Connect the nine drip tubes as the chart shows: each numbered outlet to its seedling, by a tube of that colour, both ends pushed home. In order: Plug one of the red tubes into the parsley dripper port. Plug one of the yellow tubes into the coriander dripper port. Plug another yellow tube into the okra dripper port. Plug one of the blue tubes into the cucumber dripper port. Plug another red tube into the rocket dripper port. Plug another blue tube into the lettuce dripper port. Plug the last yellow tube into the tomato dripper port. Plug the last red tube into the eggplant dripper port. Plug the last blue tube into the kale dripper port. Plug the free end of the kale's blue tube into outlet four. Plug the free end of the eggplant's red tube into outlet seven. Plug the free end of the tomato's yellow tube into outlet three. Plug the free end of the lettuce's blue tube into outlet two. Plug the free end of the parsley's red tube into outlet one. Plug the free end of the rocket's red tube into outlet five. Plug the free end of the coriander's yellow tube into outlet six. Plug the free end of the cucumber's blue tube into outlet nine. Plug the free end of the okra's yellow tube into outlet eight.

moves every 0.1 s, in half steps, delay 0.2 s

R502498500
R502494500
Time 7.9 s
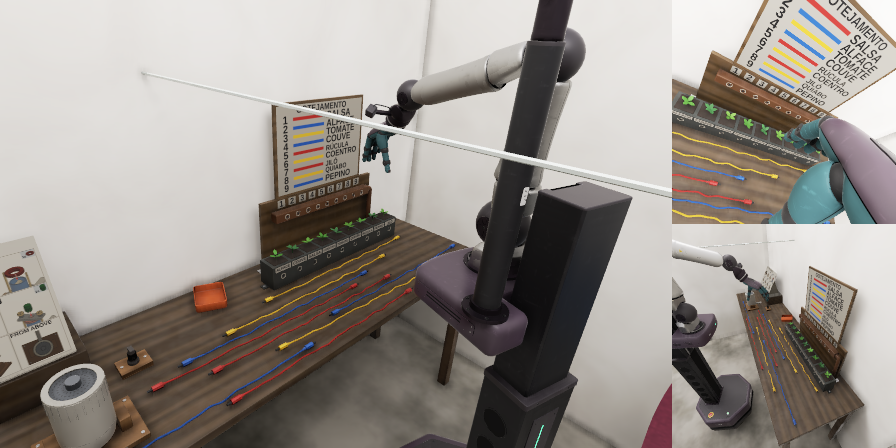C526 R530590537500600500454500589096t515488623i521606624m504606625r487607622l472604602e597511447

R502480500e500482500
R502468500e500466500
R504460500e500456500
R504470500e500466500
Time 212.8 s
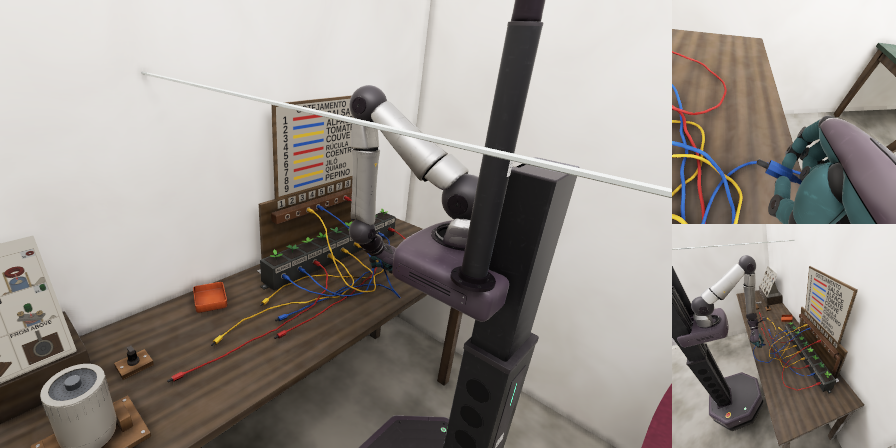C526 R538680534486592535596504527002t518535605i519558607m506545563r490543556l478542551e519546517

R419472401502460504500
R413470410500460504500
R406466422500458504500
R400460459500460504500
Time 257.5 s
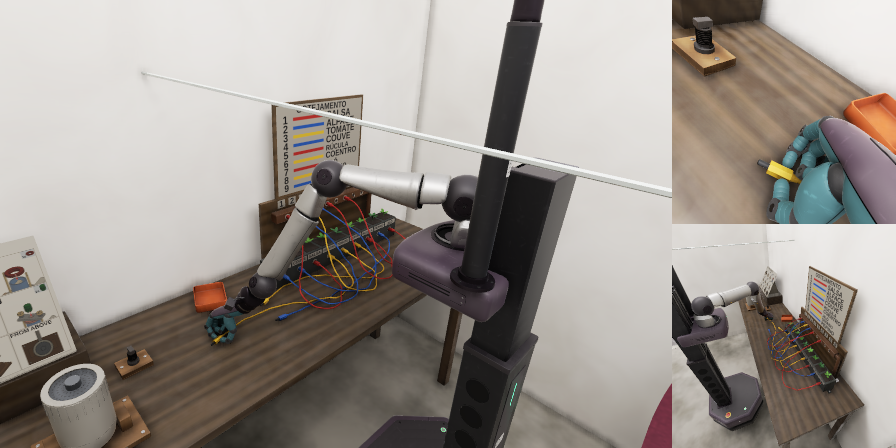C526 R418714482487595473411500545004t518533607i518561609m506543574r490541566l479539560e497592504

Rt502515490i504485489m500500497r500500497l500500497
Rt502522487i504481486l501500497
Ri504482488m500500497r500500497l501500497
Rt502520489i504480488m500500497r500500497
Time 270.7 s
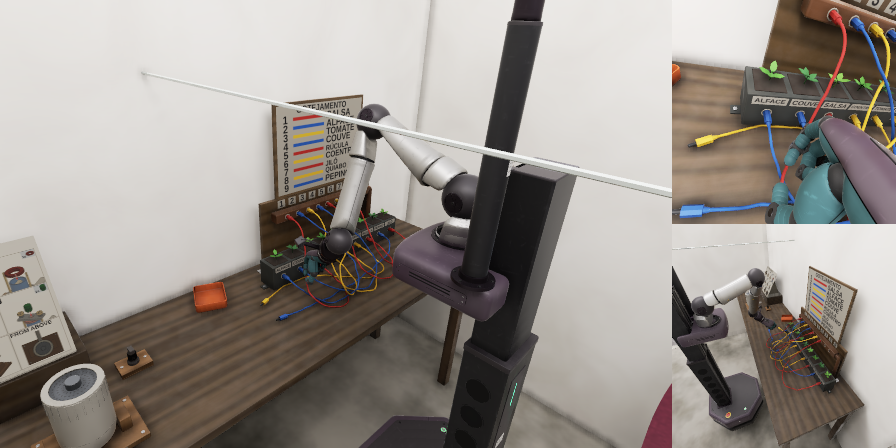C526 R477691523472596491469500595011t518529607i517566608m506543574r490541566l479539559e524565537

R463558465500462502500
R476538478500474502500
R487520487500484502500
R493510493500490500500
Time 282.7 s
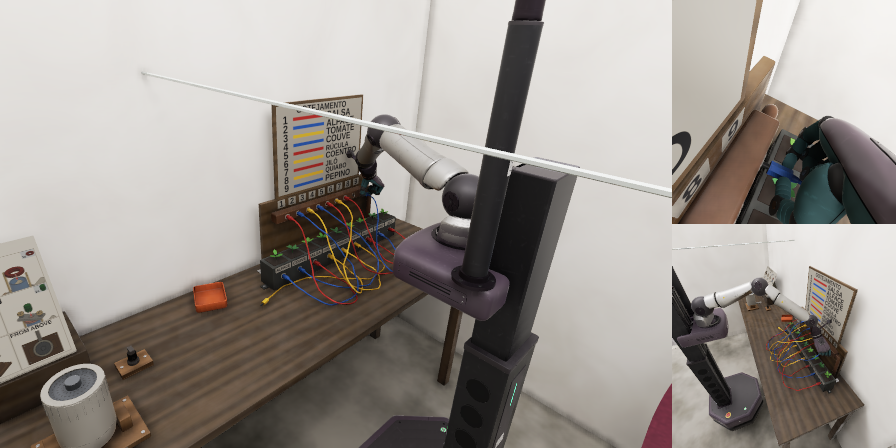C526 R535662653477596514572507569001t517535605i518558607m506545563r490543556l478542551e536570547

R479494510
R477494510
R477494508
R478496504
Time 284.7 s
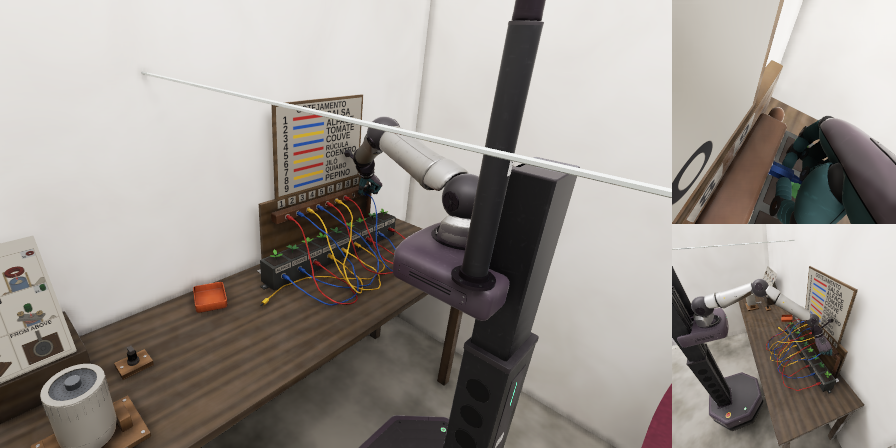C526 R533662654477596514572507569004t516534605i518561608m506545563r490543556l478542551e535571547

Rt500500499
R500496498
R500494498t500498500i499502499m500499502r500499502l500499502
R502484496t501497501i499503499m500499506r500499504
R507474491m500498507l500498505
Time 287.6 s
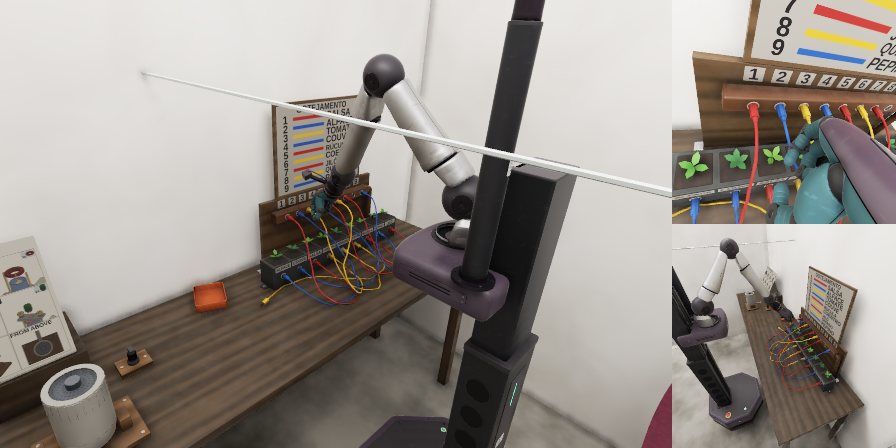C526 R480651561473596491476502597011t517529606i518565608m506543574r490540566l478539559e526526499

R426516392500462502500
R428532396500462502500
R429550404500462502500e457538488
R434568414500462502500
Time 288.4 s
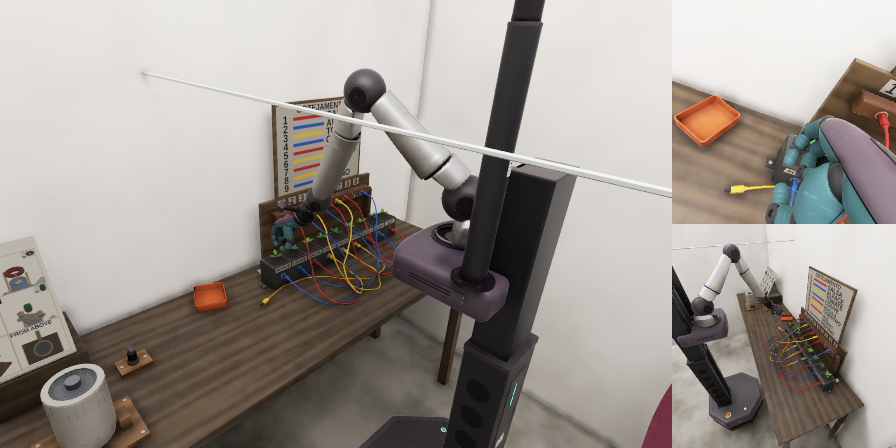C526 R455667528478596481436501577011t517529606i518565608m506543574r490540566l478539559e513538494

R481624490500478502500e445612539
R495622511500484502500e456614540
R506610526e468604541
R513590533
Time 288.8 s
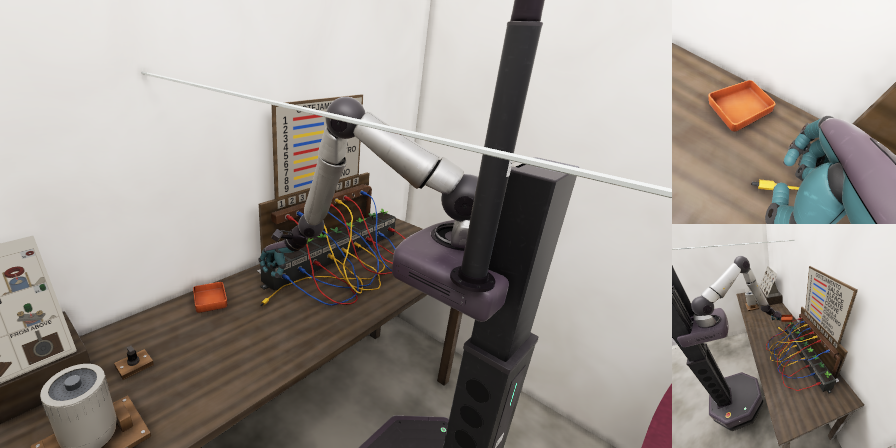C526 R450688525481596478425500566011t517529606i518565608m506543574r490540566l478539559e504556501

R515562529
R512540521
R507520511
hold
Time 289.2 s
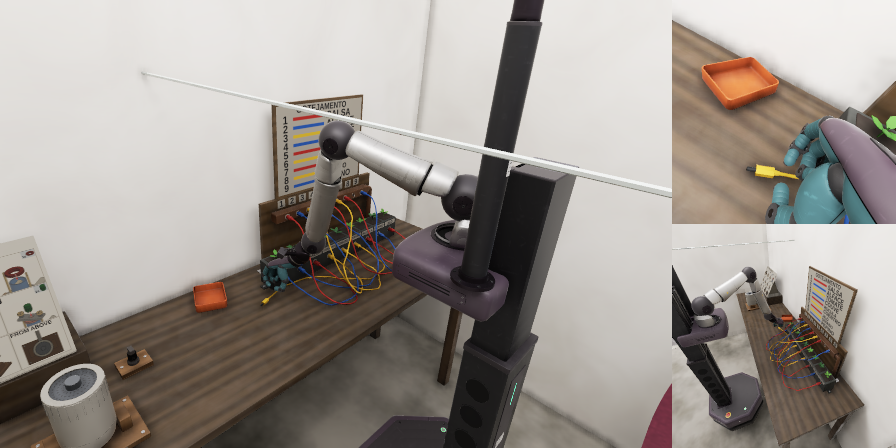C526 R452701530480595477424500565011t517529606i518565608m506543574r490540566l478539559e502568507

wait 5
R502498502
hold
hold
R494508501500496500500
R486520499500492500500
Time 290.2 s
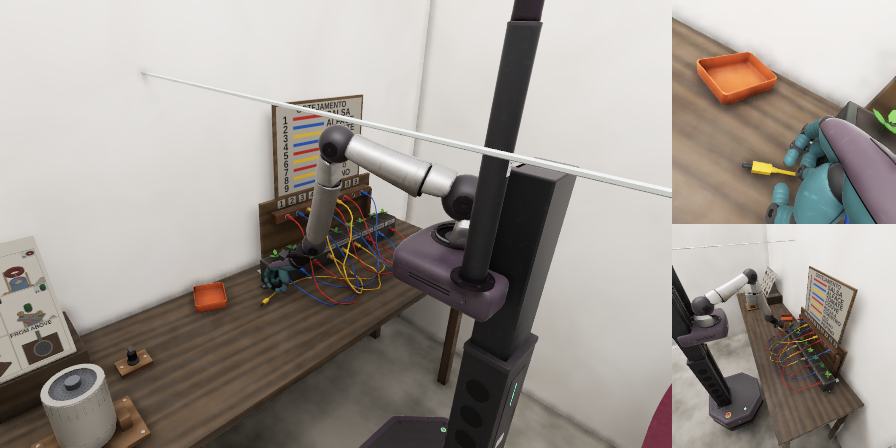C526 R452702531480595477424500565011t517529606i518565608m506543574r490540566l478539559e502570508

R474534498500488500500
R470540499500486500500
R474540498500488500500
R484536499500492500500
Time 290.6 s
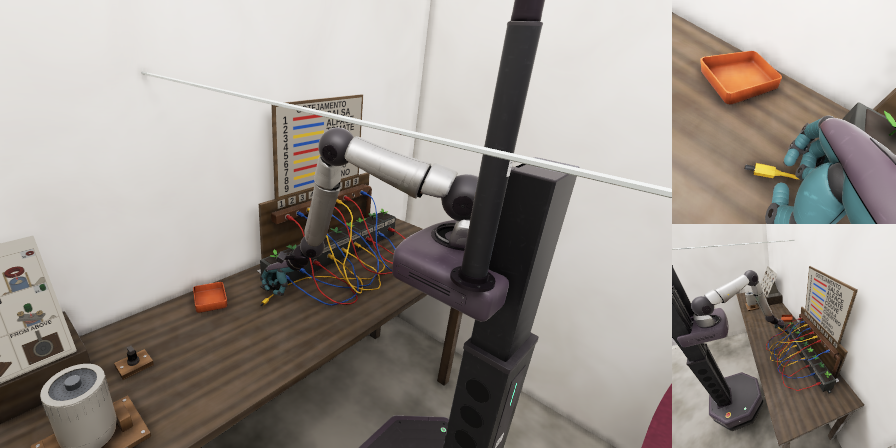C526 R449706530482595476421500561011t517529606i518565608m506543574r490540566l478539559e501575511

R492530499
R498524500
R498514500l501499500
hold
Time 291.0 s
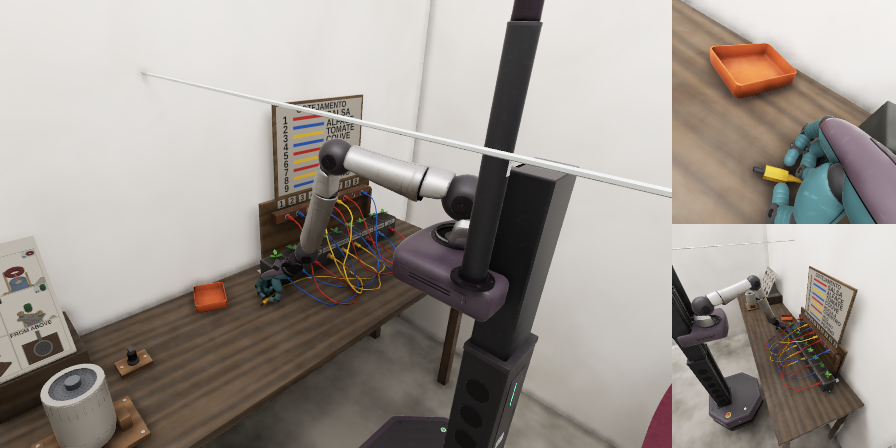C526 R446712530483596476419500558011t517529606i518565608m506543574r490540566l478540559e501581512

hold
Rt500505501i500495500
hold
Rt500504500i500495500
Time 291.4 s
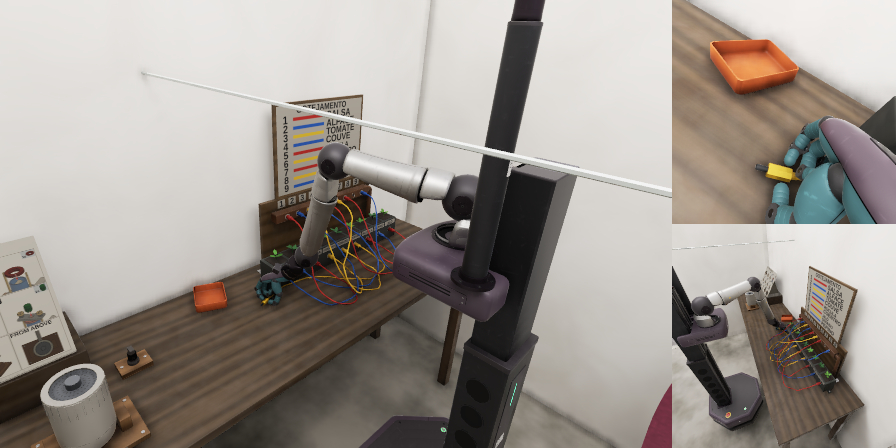C526 R445714530482596476419499558011t517529606i518565608m506543574r490540566l479539560e501582511

Rt500502500i501494500
Rt501501498i501496498
Rt502510494i503488493m500500498r500501498l500501498
Rt503519488i504482487m500500497r500500497l500500497
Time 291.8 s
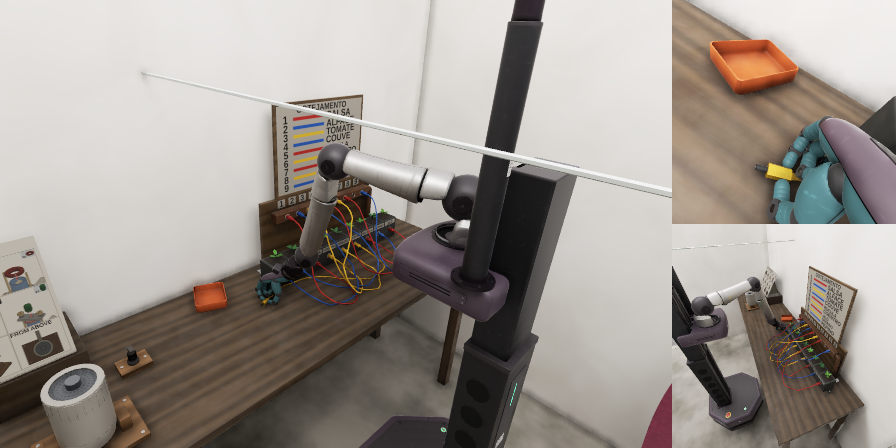C526 R445714530482596477419499558004t517533607i518560609m506543574r490540566l479539559e500582511

Rt503521487i504481486m500500497
Rt502522487i503480487m500500497r500500497l501500497
Rm500500497r500500497
R500500502m500500497l501501498
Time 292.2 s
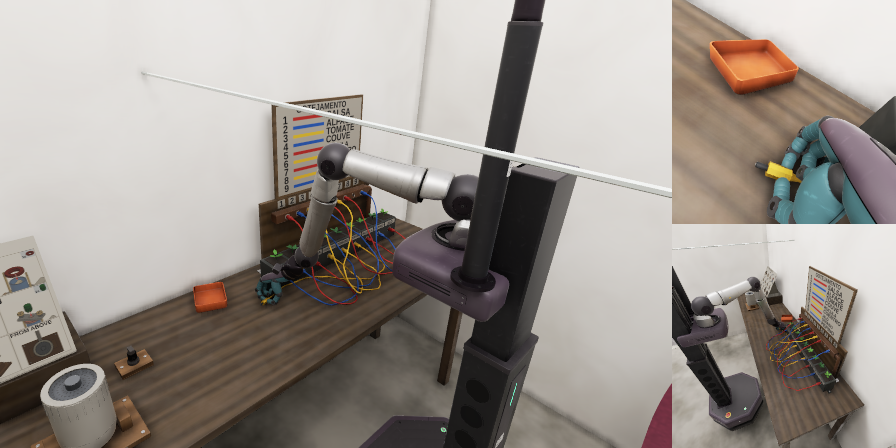C526 R445714530482596477419499558001t519534605i519558606m507543571r490540563l479539557e500582511

Rm500500497r500500497l500500498
hold
Rm500500497r500501497l500500498
hold
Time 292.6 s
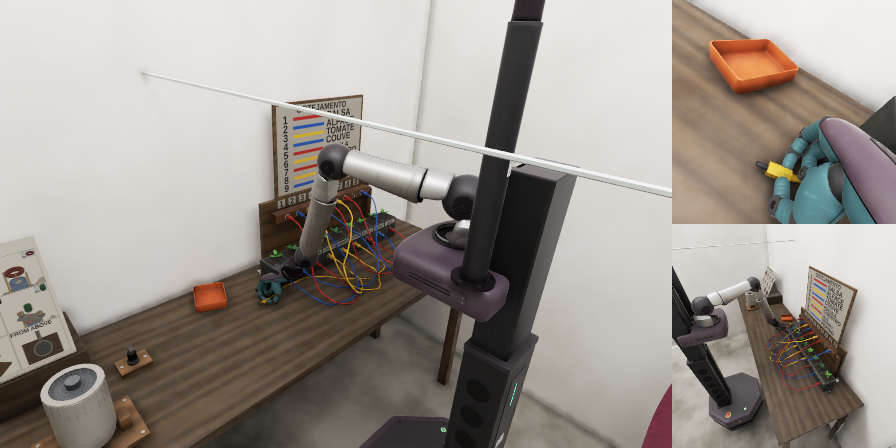C526 R445714530482596477419499558001t518535606i519558607m507543567r490540560l479540554e500583511

hold
R504482498m500501498r500501498l500501499
R507466489
R521456466498504500500
R541458440498510500500t502519488i504481488m500501499r499501499l500501499e484448435
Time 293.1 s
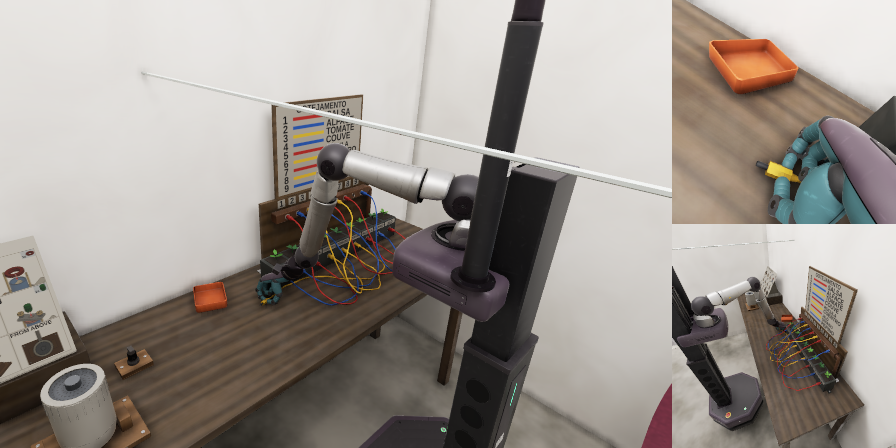C526 R445713530482596477419499558001t518535606i519558607m507544564r490541557l479540552e501580511

R563464420498518500500t501515491i503484491m500501498e478452410
R582468412498522500500t501513492i503486492r499501499l500501499e479456402
R596474413498524500500t501516491i503484491r500502499e483466405
R607480418498524500500t502518489i504482489m500500501e488474415
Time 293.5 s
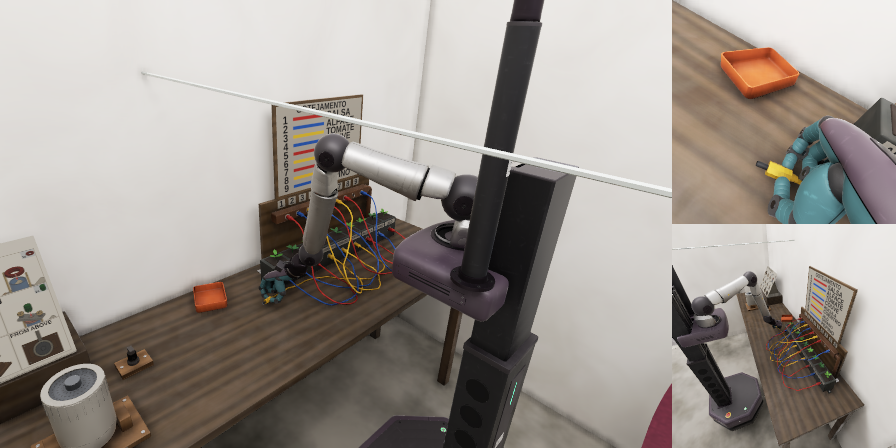C526 R452706520481595477423500564002t518535606i518558607m507545562r490542556l478541551e497572498

R613486423498524500500t502520487i505480487r500501500e491486425
R616488425498524500500t502521486i504480486
R618488427498524500500
R620490433498524500500
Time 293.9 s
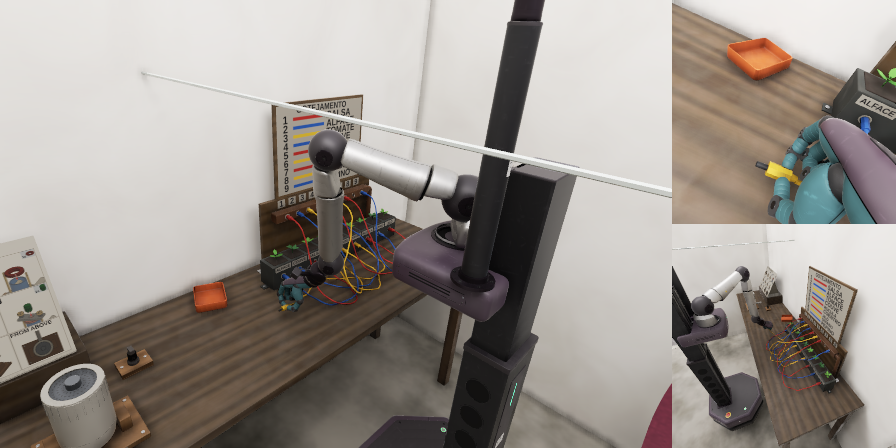C526 R470703505477595479433501574002t518535606i518558607m507545563r490543555l478542551e496568484

R626490448498526500500e492520461
R632492472498528500500e490532477
R631490506498530500500e493544507
R626492537498528500500e493552537
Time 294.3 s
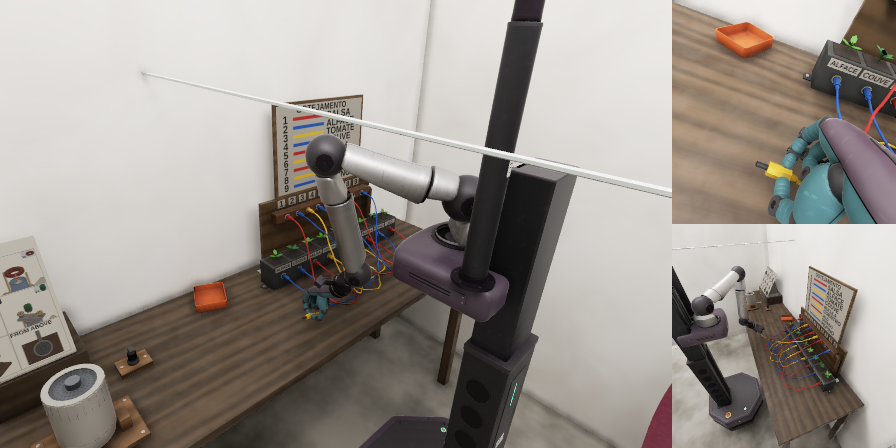C526 R490701494474595481445501584002t518535606i519558607m507545563r490543556l478542551e494571477

R615492566498526500500e498552566
R606494583498524502500t502519488i504481487e500552582
R599494593498524502500t501515491i503484490m500500499r500500499e506550590
R597494597498524502500t500511494i502488494m500501498r500501499l500501499e513548593
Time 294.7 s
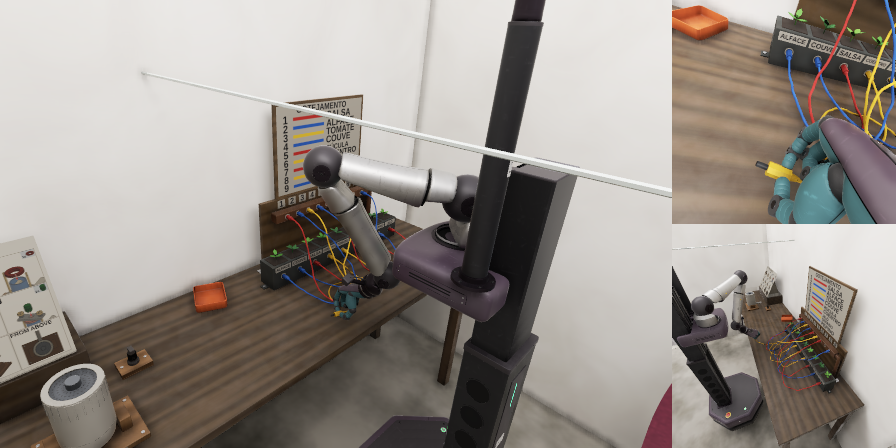C526 R511700501471594485460502591002t518535606i519558607m507545563r490543556l478542551e493580486

R596494600498524500500t500509495i502490495m500500499e521542594
R596494600498524500500e527538598
R594494600498524502500l501499501e531538600
R594494600500524502500e539534597
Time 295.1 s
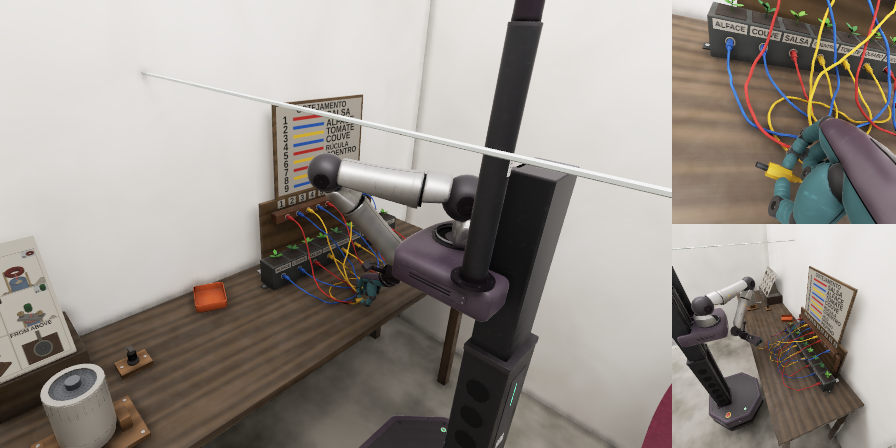C526 R528699518468594488473503596003t518534606i519558608m507546561r490544555l478543550e497588503

R592492602500524502500m500500501r500499501e543524592
R588486604500524500500e548508588
R582480607500524500500e550494584
R578474607500524502500
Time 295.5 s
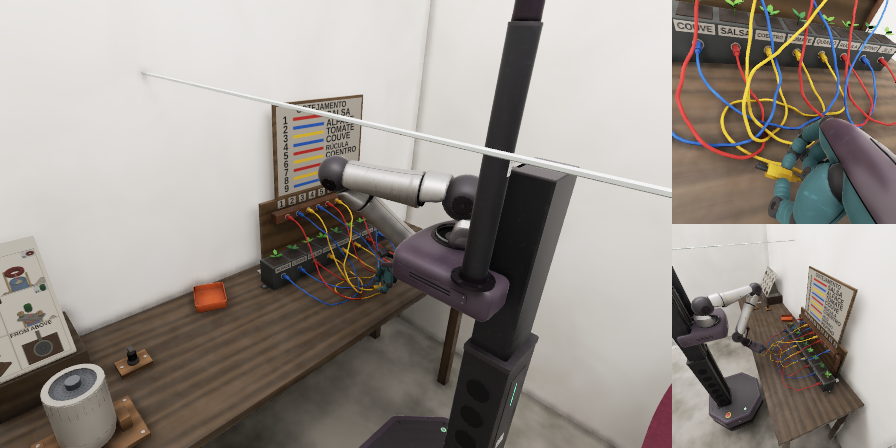C526 R543698535466594492487503599003t518534606i519558608m507545562r490543555l478542551e504592519

R580468605498524502500e551472570
R584460603498524502500e550470562
R585456599500524500500
R585450595500524500500
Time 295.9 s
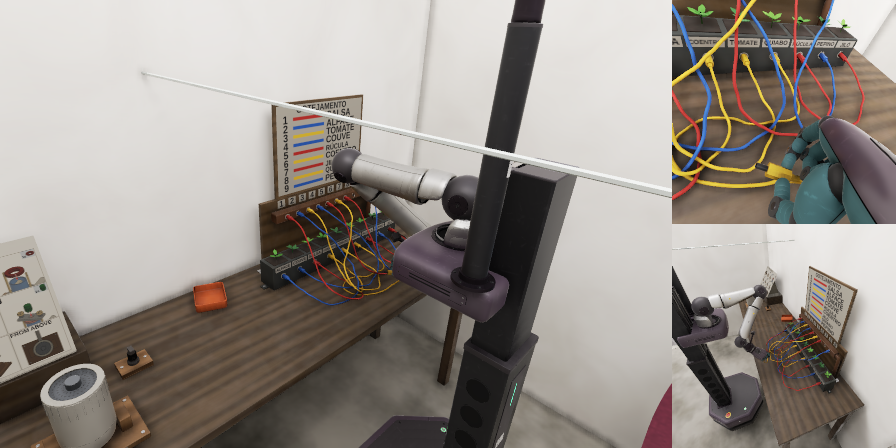C526 R557693554464593497501504600003t518534606i519558608m507545562r490543556l478542551e514588532

R583444593500524500500e554452545
R579438591500526502500e548444536
R565428590500530502500e538432519
R544418588500532502500e526414500
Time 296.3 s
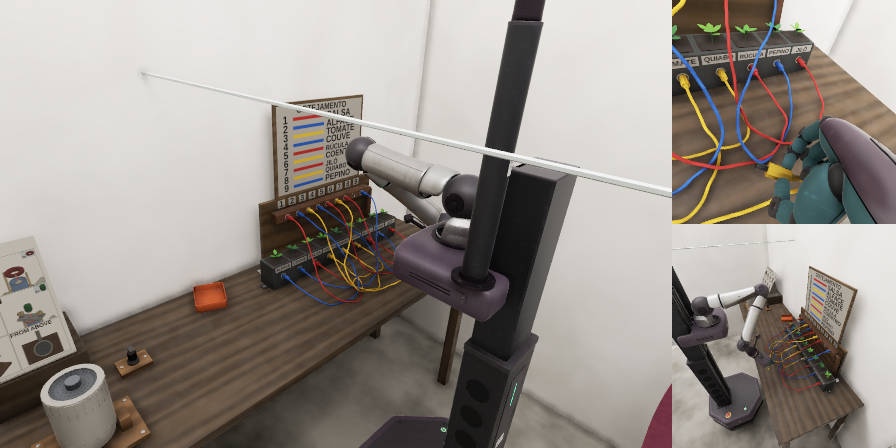C526 R571685571463593501515505599003t518534606i519558608m507545562r490543556l478542551e523581540

R510408585500534502500e503400470
R478406582500534502500e487394447
R449410581500532502500t501511494i502489493e480396432
R433418583500530500500t501510495i502489494e486404431
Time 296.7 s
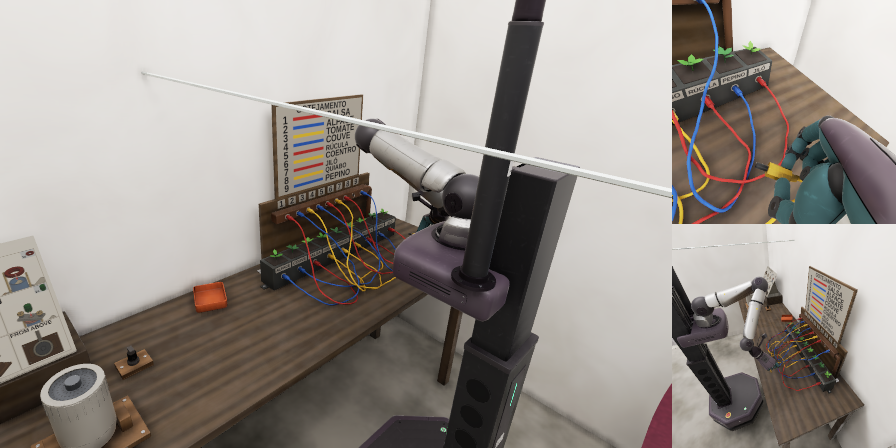C526 R578671586462592508534506594003t518534606i519558608m507545562r490543556l478542551e525565537

R424434585500528500500i501490494e494420440
R418448590500526500500i501489493e506434457
R414464592500524502500t502513493i502487492e518450478
R412476593502524502500t502516491i503485490
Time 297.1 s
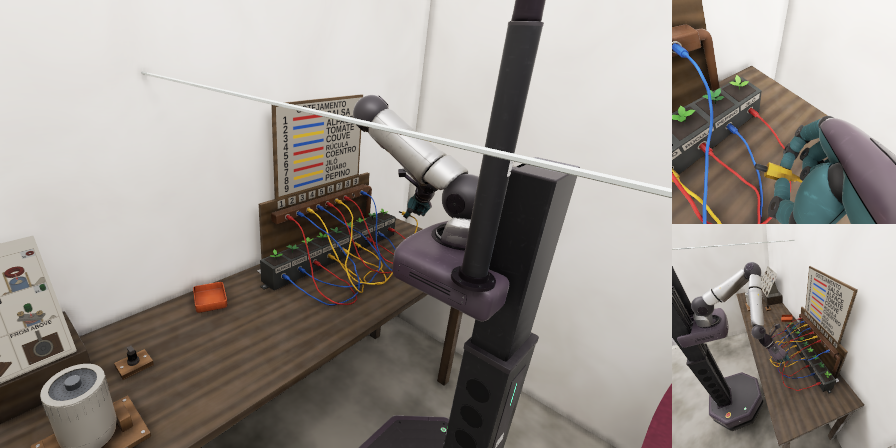C526 R566658601463592514550506586003t518534606i519558608m507545562r490543556l478542551e524549527

R421490582502522500500t502518490i503483489
R432498571502518500500t502520488i504482487
R442502564502516500500t503522487i505480486
R436502570502516502500t502519489i503482488
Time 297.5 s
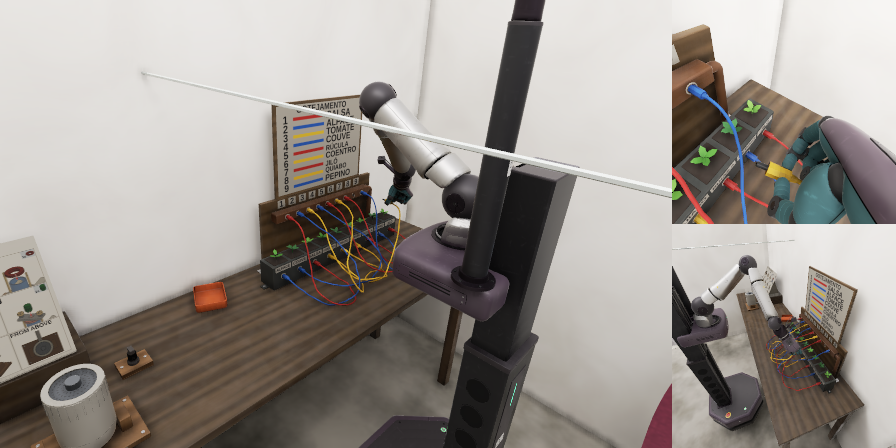C526 R552655617465592519561507579002t518534606i519558608m507545562r490543556l478542551e532542529

R425504581502518502500t502515492i503485491m500500499r500501499l500501499
R421514582502518502500t501514492i503486491
R428530569500514502500t502517490i504484489
R444536549t502519489i504482488m500500501r499500500
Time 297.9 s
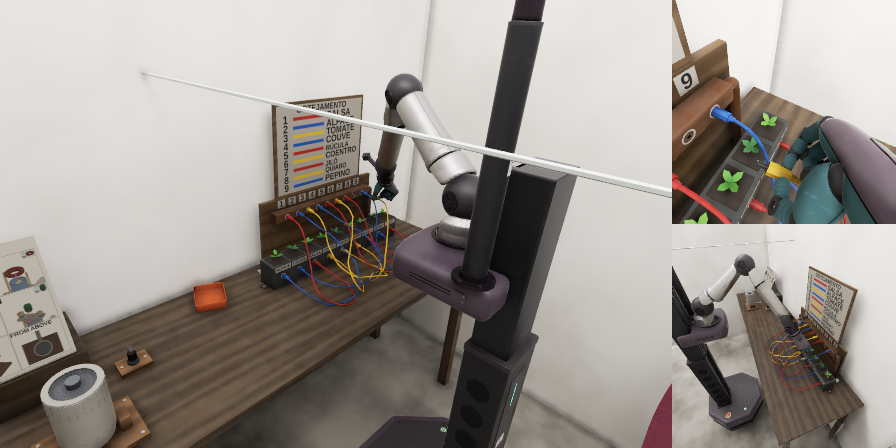C526 R540656630467591524569506572002t518534606i518558608m507545562r490544555l478542550e550543540

R465530531t502521487i505480486l500499501
R483520516
Rt501517490i504483489m500500499
R498502500t501512493i503487492r500500499l500501499
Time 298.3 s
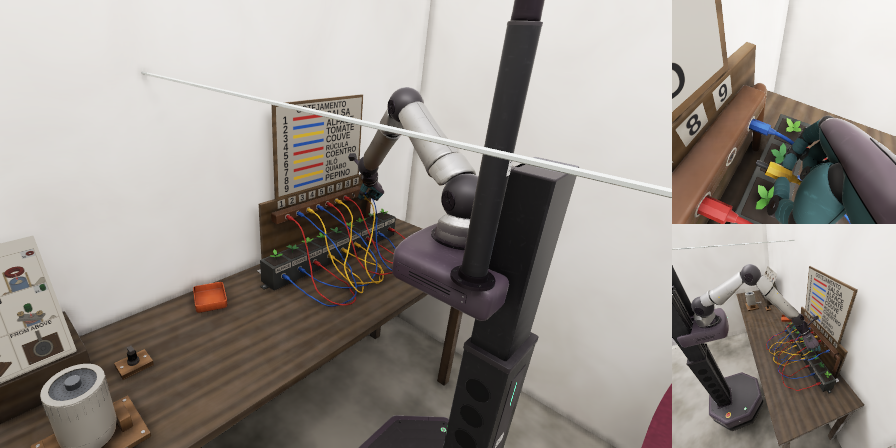C526 R531662639467591525572507569002t519535606i518557607m507545563r489544555l478542550e549552546

Rt500509496i502490495
Rl501500500
Rm500500501r500500501
hold
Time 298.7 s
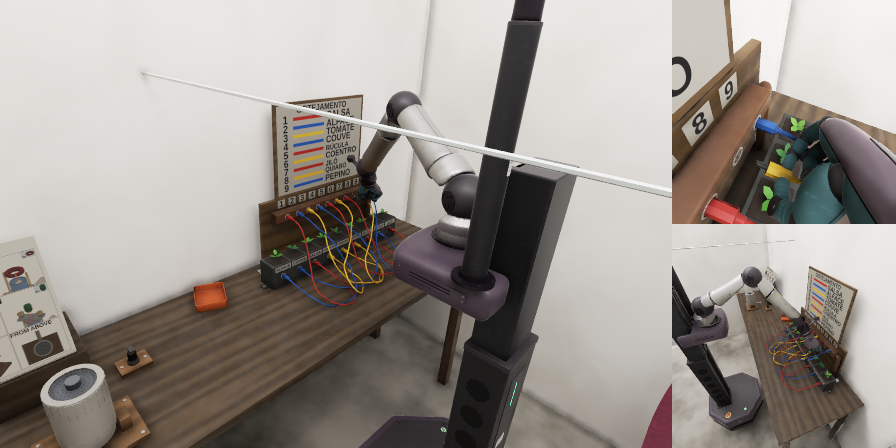C526 R531662640467591525572507569003t518534606i518558608m507545561r490544555l477543550e549552546

hold
hold
R500500496
hold
hold
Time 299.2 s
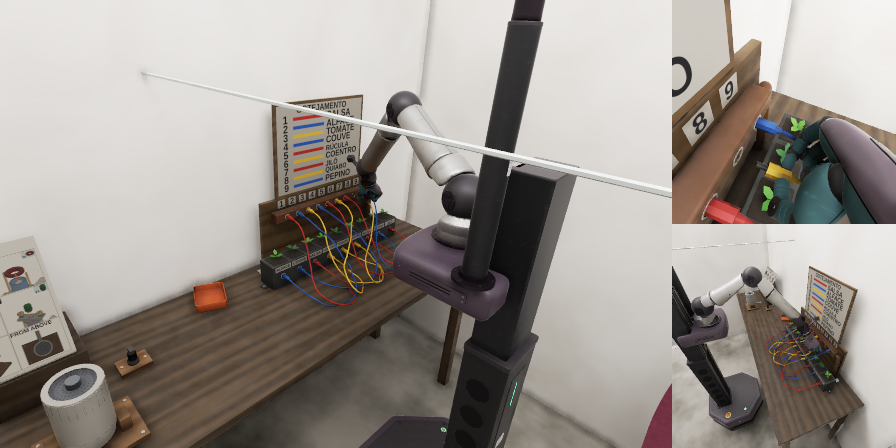C526 R531662640467591525572507569003t518534606i519558608m507545562r490543556l478542551e549552546

hold
R498496502496502496500
R496496504493504495500
R493494509487506489500
R491496511485506487500
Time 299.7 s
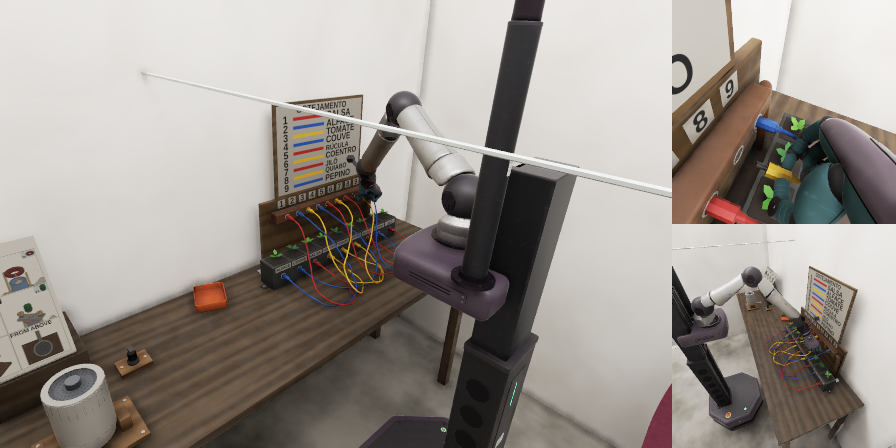C526 R530662640468592525573507569003t518534606i519558608m507545562r490543556l478542551e550553547

R487496513485506487500
R489496511487506489500
R487496511491504493500i502490494
R489496509
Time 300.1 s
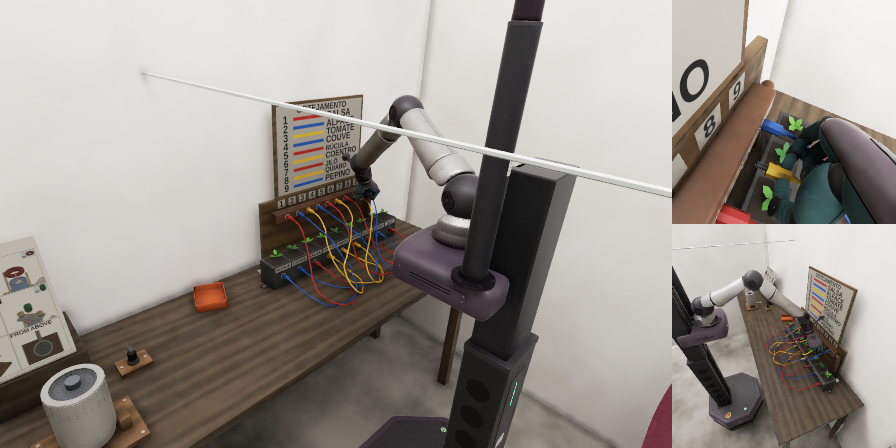C526 R529662642476595518575507565003t518534606i519558608m507545562r490543556l478542551e552557550

R489498509
R491498509
hold
R496498502t501511494i502489493
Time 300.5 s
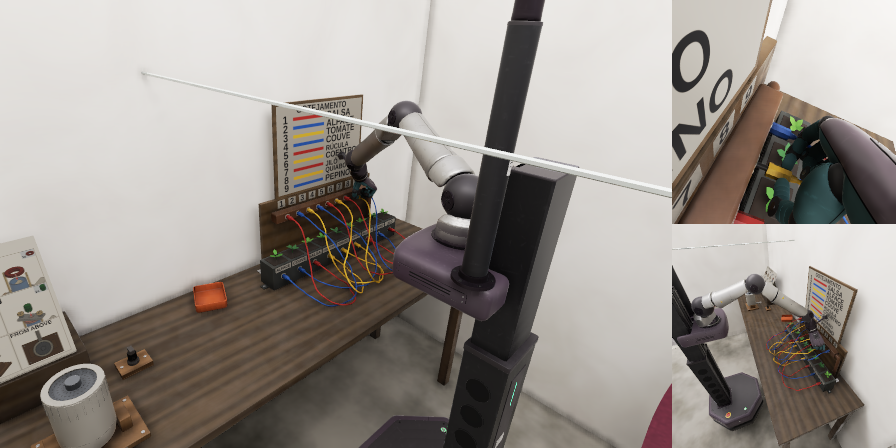C526 R527662644478596515577507564003t518534606i519558608m507545562r490543556l478542551e551560551

Rt502513493i503487492
Rt502516491i503485490
Rt503518490i504483489
Rt503520488i504481487
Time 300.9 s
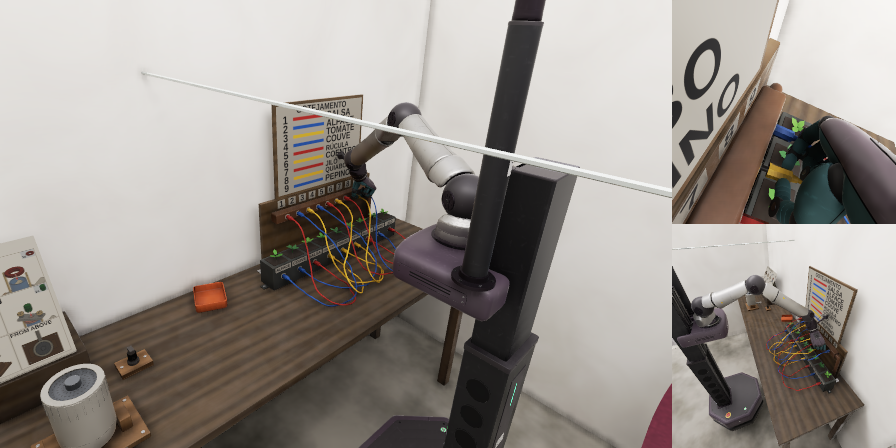C526 R527662644478596515577507564003t517534606i518558608m507545562r490543556l478542551e551561551

R494498501t504522487i505480485
R490498505t504523486i505479485
R485498507
R483496510
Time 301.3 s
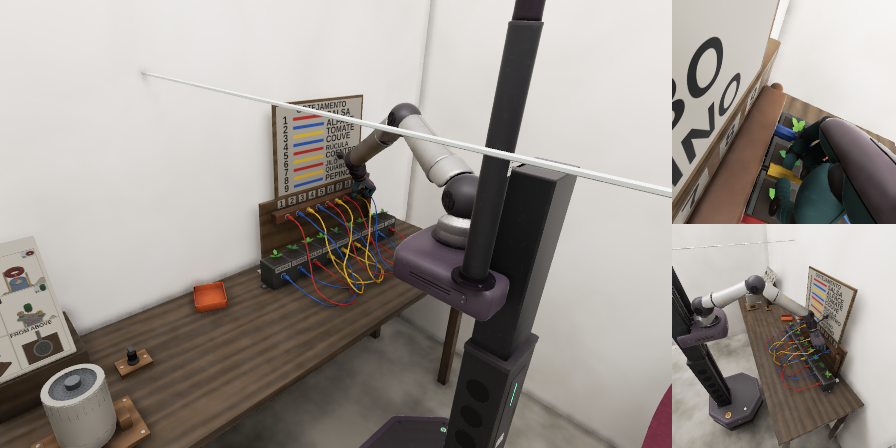C526 R526662644478596515577507564002t517535606i518557608m507545562r490543556l478542551e551561551

R483496510
R481496510
R479496510
R480496506
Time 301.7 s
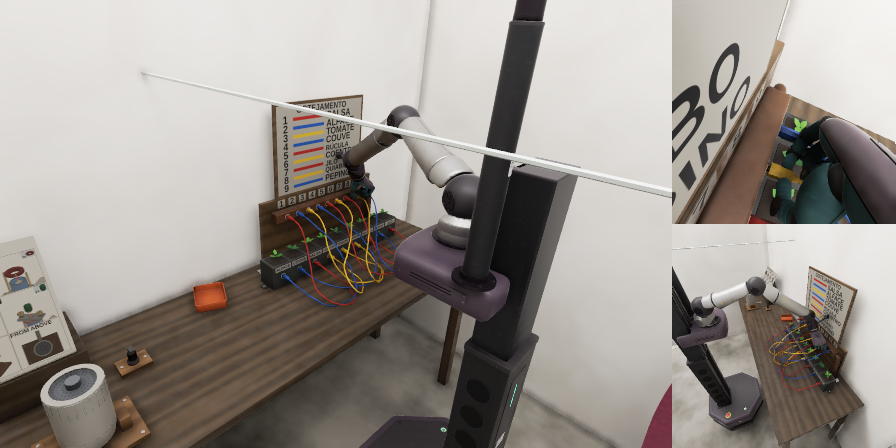C526 R525662645478596515577507563002t516535606i518558608m507545562r490543556l478542551e550563551

R484494503
R484496505
hold
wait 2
R490496503
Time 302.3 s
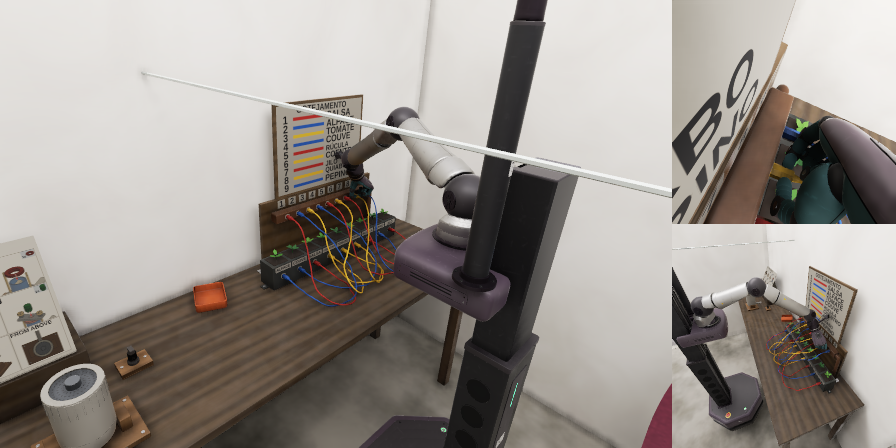C526 R524662646479596515577507563002t516535606i518558608m507545562r490543556l478542551e550564552

R496496500
R500496498
R500498496t503517490i504483489
Rt500506497i501493497
Rt499499500i500501500
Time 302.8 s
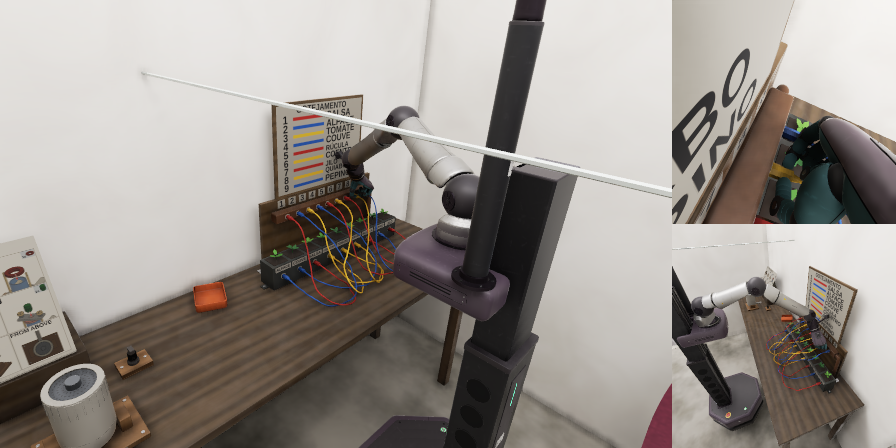C526 R525662646478596515577507564002t517535606i518558608m507545562r490543556l478542551e550563551

Rt500497500i500503500
R498498498t500496501i500503500
hold
Rt500499500
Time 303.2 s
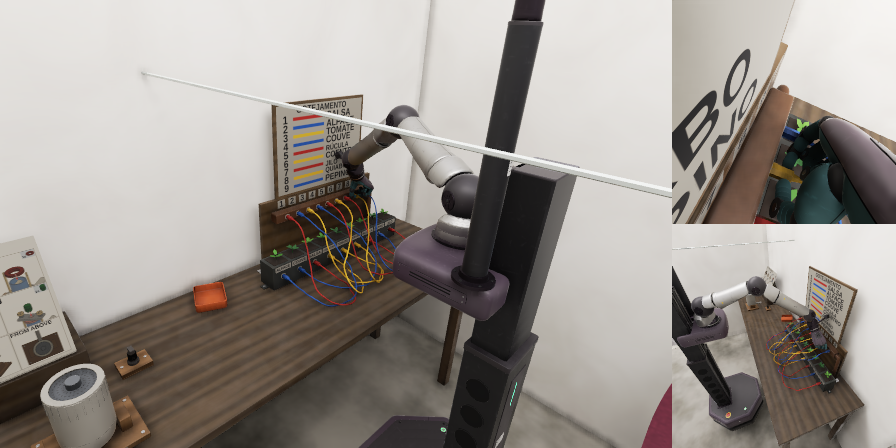C526 R524662646478596515577507564006t517533606i518561608m507545562r490543556l478542551e550563551

hold
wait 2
R502494498t499496500i499503499m500499502r500499502l500499501
R504486496t500495500m500499507r500498503l500498504e508494501
R507474491m500498507r500498507l501497504
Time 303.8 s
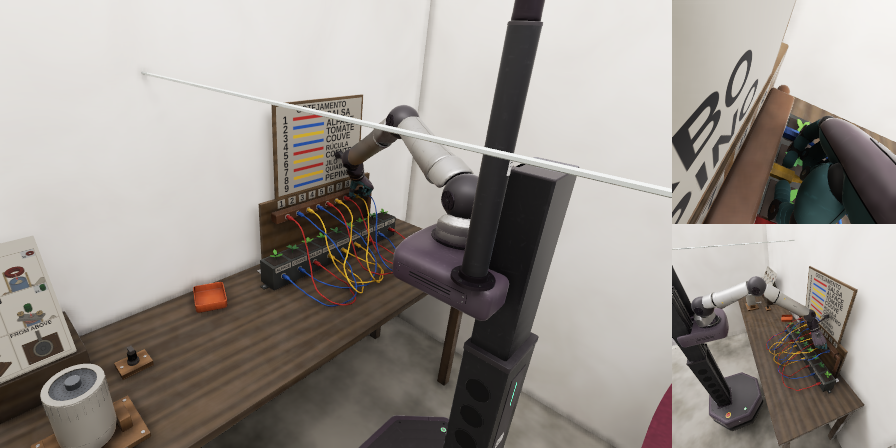C526 R524662646478596515576507564007t517532606i518562608m507545563r490543556l478542551e550563551

R514466483t501496501m500499507r500499504l501499505
R524460474t500493500i499507500m500500505
R540454458t498486506i497518507m500500504r500500502l501500502
R555444445t498483513i497526517l500500502
